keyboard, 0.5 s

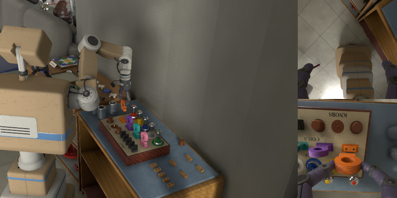R -88 881 1654, 0 100 -1, -48 0 87, 42, tips 0 -29 145, 0 30 146. L -562 824 1692, 0 100 0, 100 0 -5, 126, tips 0 75 146, 0 -74 147. Base. Camera 1079, 3 46 89, 100 -6 0

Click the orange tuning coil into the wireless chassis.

R> a4 f33 w6 x15
